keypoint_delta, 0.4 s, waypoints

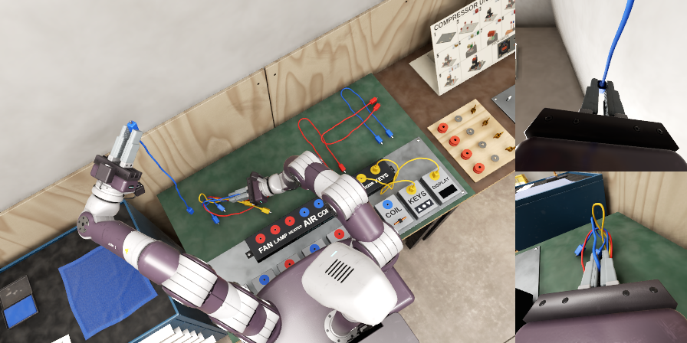R -263 1501 545, -93 34 -13, -14 -1 99, 7. L -374 828 459, 45 -43 78, -87 1 50, 15. Base. Camera 1554, -11 91 39, 99 12 0

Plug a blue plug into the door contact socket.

R500504500499500505500500496 L500500500513500493488500507 B500500500
